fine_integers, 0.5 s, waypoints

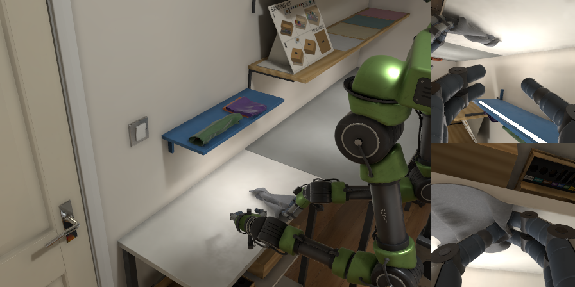R 434 -124 28, 50 12 -86, -38 92 -9, 0, tips 0 -5 143, 12 8 145, -12 8 146. L 458 111 153, 52 -73 -44, 81 59 -3, 40, tips 0 29 146, 12 -28 147, -12 -28 147. Camera -189 1071 1093, 55 -67 -50, -76 -64 1
43393,-12407,2832,-5329,25488,196,0,0,-543,14271,1152,810,14513,-1151,791,14553,45760,11134,15311,9208,18647,-6182,3955,0,2906,14579,1151,-2760,14683,-1151,-2757,14669

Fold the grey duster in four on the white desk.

43148,-10380,2731,-4938,25503,707,0,0,-43,14058,1152,333,14319,-1152,232,14336,45763,11144,15304,9205,18657,-6192,3923,0,2856,14575,1152,-2727,14679,-1152,-2716,14663
